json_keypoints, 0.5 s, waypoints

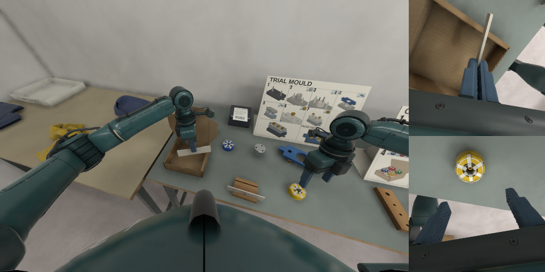R 315 -362 112, -22 -5 -97, 22 -97 0, 80. L 451 42 112, -15 -14 -98, -98 -9 16, 2. Base. Head 0 46. Camera 110 0 534, 70 0 -72, 0 -100 0
{"right": {"points": [340.7, -356.7, 229.0, 303.5, -313.8, 112.1, 325.8, -411.1, 111.9]}, "left": {"points": [468.9, 58.5, 229.9, 439.9, 41.1, 114.2, 462.0, 43.1, 110.6]}, "base": [0.0, 0.0, 0.000], "head": [-0.001, 0.801]}

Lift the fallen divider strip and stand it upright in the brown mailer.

{"right": {"points": [340.8, -356.6, 229.2, 303.6, -313.6, 112.3, 325.9, -410.9, 112.1]}, "left": {"points": [476.0, 78.0, 223.0, 464.4, 80.5, 103.0, 487.4, 75.0, 103.0]}, "base": [-0.1, -0.1, 0.000]}
